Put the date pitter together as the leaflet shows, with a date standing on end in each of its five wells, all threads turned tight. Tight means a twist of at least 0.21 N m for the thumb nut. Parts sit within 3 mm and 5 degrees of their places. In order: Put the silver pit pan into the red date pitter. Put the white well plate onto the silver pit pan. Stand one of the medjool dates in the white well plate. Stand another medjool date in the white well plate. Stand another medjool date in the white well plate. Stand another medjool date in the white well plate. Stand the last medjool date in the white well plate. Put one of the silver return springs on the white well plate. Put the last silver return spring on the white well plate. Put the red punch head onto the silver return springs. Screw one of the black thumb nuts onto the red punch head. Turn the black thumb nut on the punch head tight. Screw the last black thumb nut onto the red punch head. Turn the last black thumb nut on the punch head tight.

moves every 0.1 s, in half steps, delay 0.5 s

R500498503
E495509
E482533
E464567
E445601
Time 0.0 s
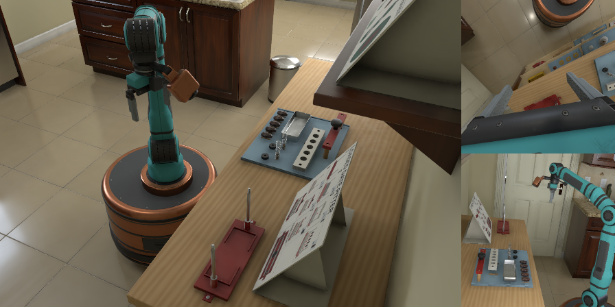C537 R443657507500600500566500575110

E431627
E425638
E427633
E439612
E458578
hold
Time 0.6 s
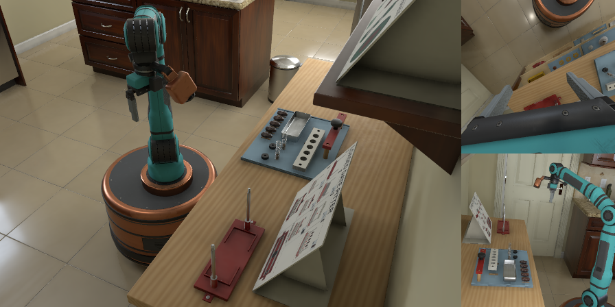C537 R443658507500600500566500575110

hold
hold
hold
hold
hold
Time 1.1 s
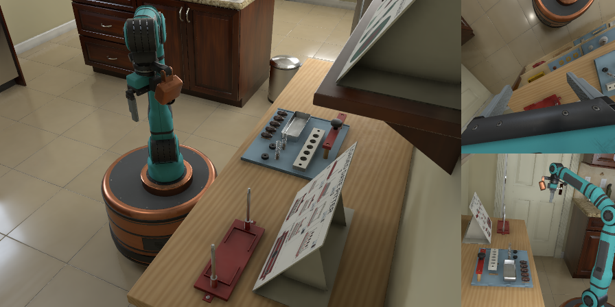C537 R443658507500600500566500575110

R501498504499500498500
R511500509493496495500
R523504517488492489500
R545510530477484483500
R563516541467476473500
R581520550458470467500
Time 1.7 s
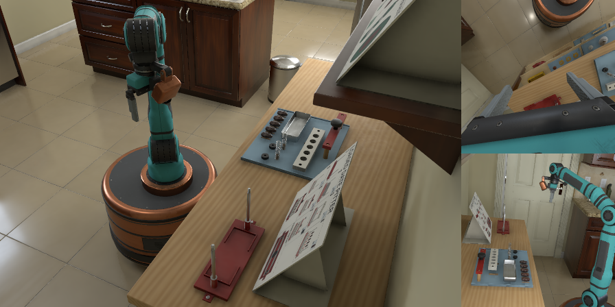C537 R443658507500600500566500575110

R590522555454468462500
R594522558453466459500
R596522559452466459478
R597522565454464466500
R604526571456464475500
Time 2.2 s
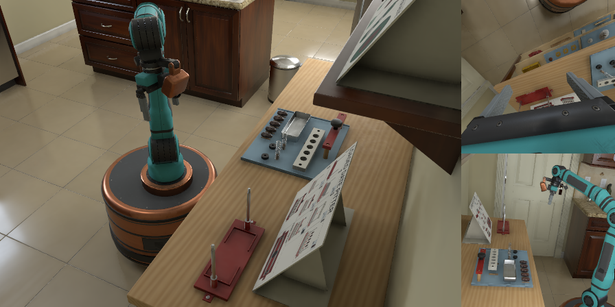C537 R454661513516597483556505583110

R613532581460462483500
R620534586460462486500
R622536591461460490500
R620536592463460494500
R619540593467460502500
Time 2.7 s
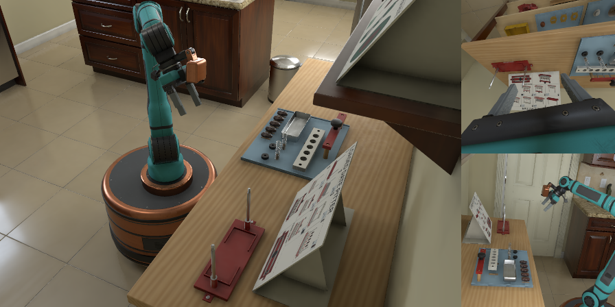C537 R475666526547579461536524590088

R619542594471462509500
R618542594473462513500
R620542595477462515500
R619544595482460522500
R618546597487460531500
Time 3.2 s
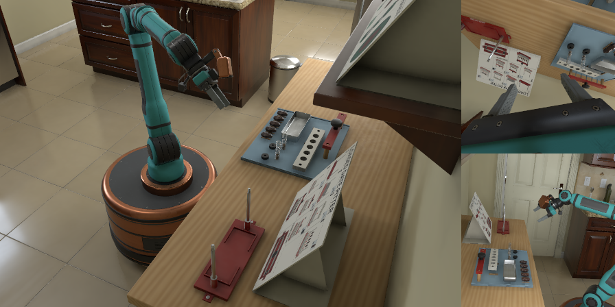C537 R502675545563564457511548587088

R615548597490458537500
R612548596493460540500
R601544591496460542500
R591542583502462547500
R580538578509464552500
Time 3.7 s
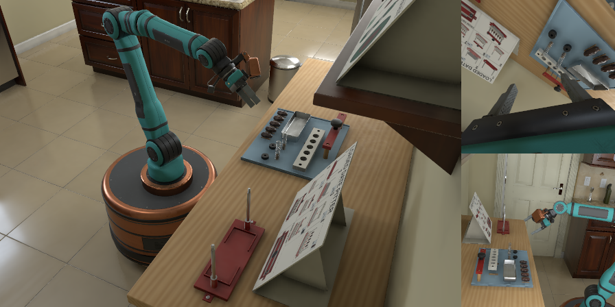C537 R529685566565567464479561576088

R574536574514464555500
R572534573516466558500
R568534571516466561500
R564536567516466561500
R559538562515470555500
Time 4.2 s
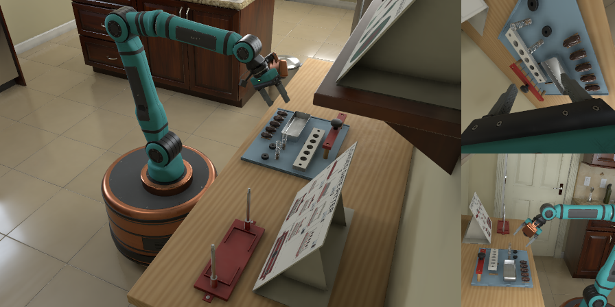C537 R551695585547586479439549562088

R552550553512480537500
R545558542
R532554529
R519538517
R509518509
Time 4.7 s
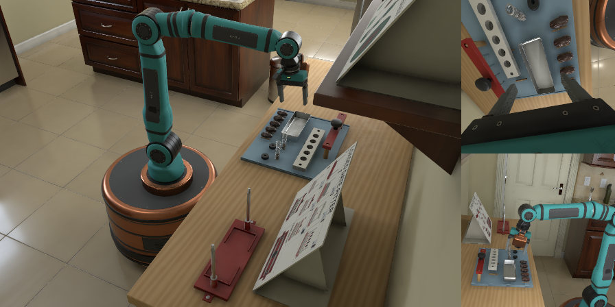C537 R566703600508600497412509546088

hold
hold
R497498499
hold
hold
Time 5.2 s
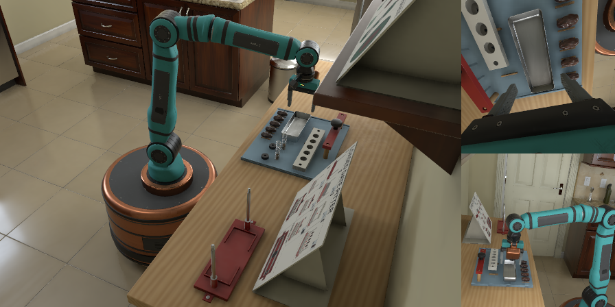C537 R573714607500600500410500543088

hold
R497496499
R496494500
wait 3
R494504492
R489514481
R479530466
R475540457
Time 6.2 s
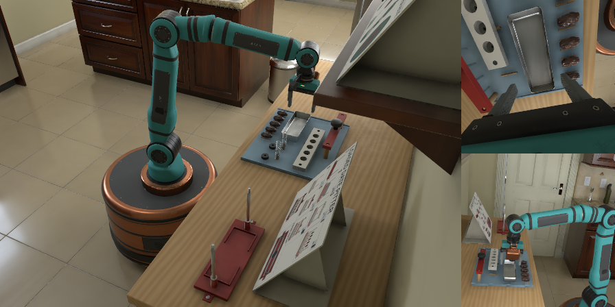C537 R573713607500600500410500543088

R477540462
R484532476498500501500
R491516491
hold
R497498499500500500500
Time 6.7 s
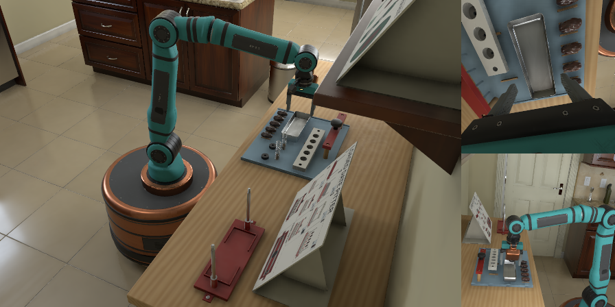C537 R571718602500600500410500543088

hold
hold
R498506501
R498514501
R498526501
R497532499
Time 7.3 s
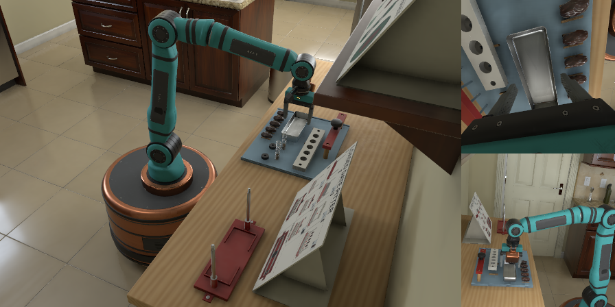C537 R569723599500600500410500543088

R497532499
R497526499
hold
R497504499
hold
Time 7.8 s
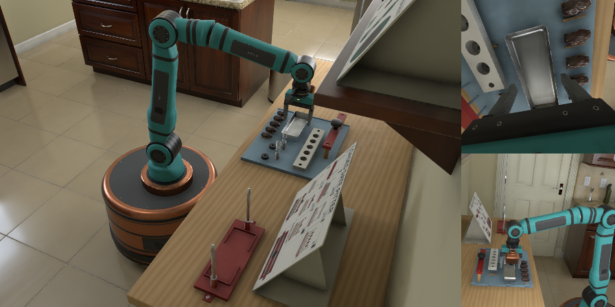C537 R569726599500600500410500543088

R498498501500500500460
R498498501500500500460
R498498501500500500460
R497498499500500500490
R497496499500500500490
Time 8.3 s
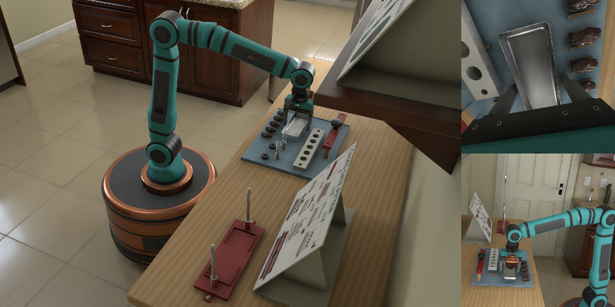C537 R569731598500600500410500543088

R497496499500500500490
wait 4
R498488501
R498476501
R496456502
R496436500
R497416499
R497404499
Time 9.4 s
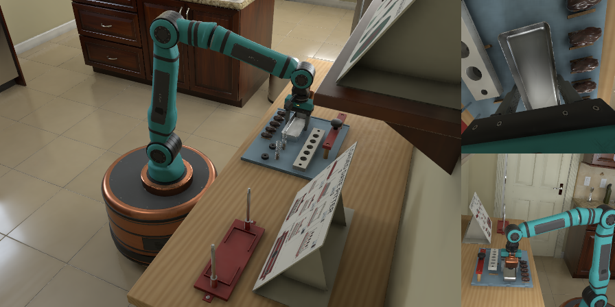C537 R569731598500600500410500543069

R497406499
R497416499
R497438499
R498458501
R498478501
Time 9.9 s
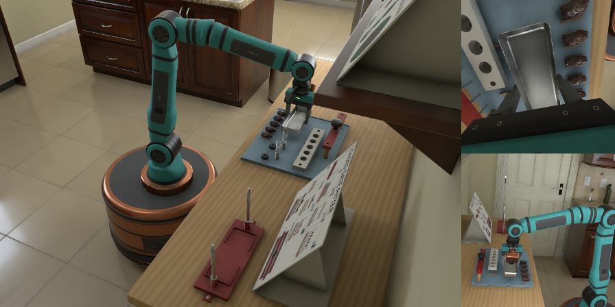C537 R569719599500600500410500543069

hold
hold
hold
B501497500
B504487500
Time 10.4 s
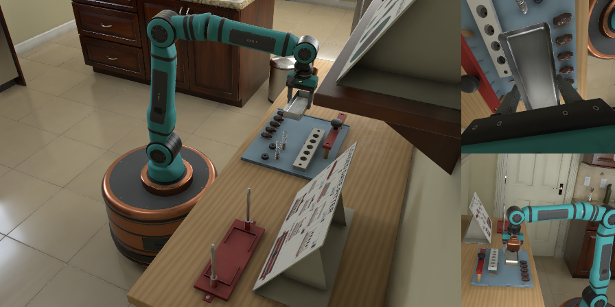C537 R569704598500600500410500543069

B508473500
B511458500
R495496498502500499500 B514447500
R496496500 B517440500
B518437500
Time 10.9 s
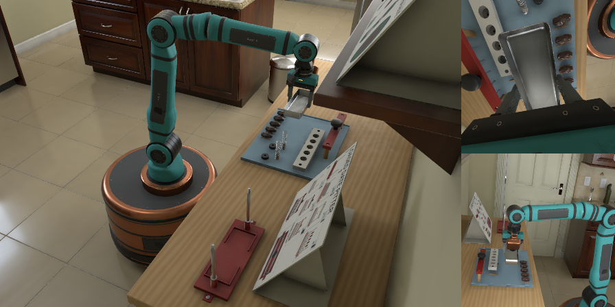C537 R569704597499600500410500543069

B517439500
B515444500
B513453500
B510465500
B506481500
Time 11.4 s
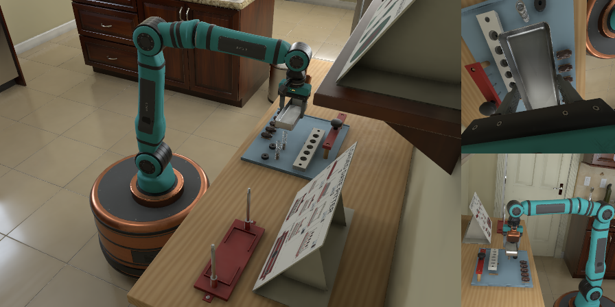C537 R557704572500600500410500543069

hold
hold
hold
hold
hold
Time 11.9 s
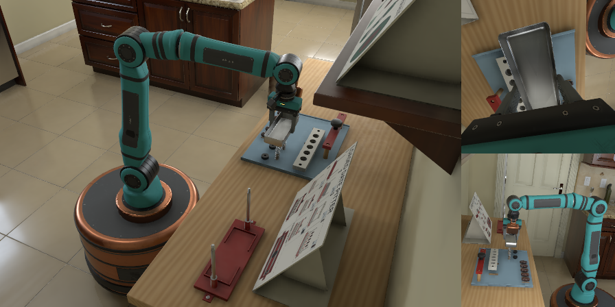C537 R547704553500600501410500543069

R489496490
R479494479
R461492454
R444490433
R423490408
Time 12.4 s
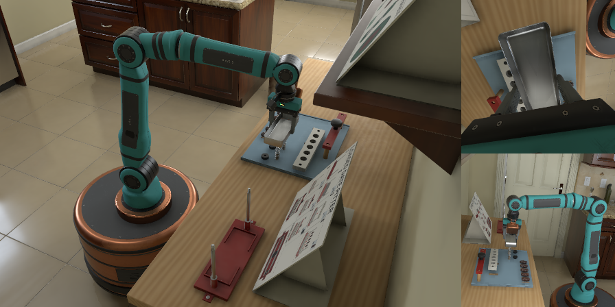C537 R547704553500600500410500543069

R408490391
R397494381
R395498377
R395502377
R397504376
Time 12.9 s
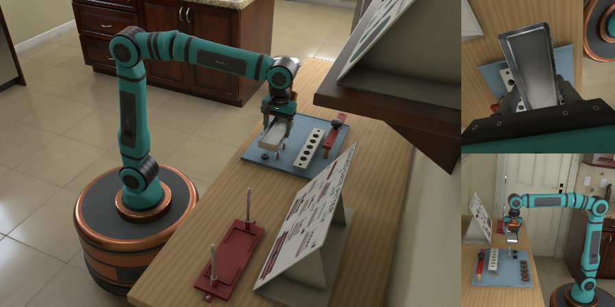C537 R539703542500600501410500543069

R397506376
R397508376
R398510378
R398512378
R398514378
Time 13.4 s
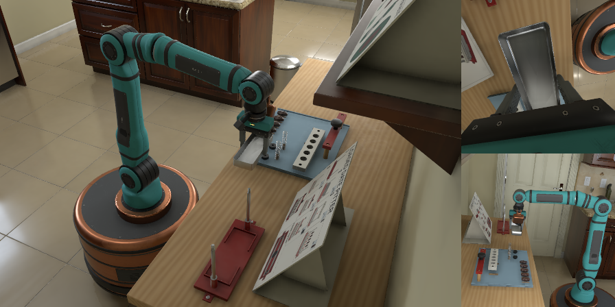C537 R514703513500600501410500543069

R398516378
R398520378
R404524382
R427530387
R457534394
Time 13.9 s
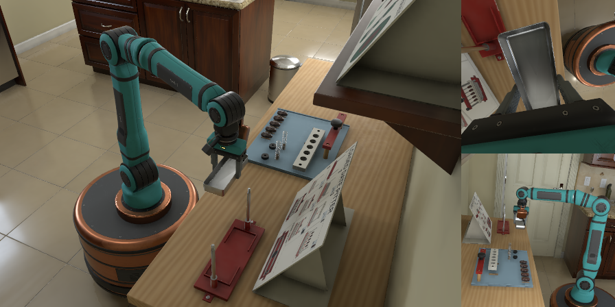C537 R494706488500600501410500543069

R487538402496498502500
R505538412
R512530432
R512520455
R508506479
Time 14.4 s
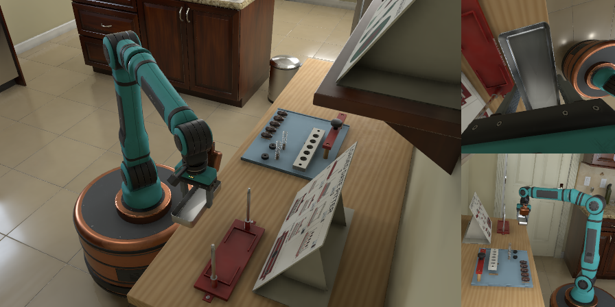C537 R476712462500600501410500543069

hold
hold
R499496503
hold
hold
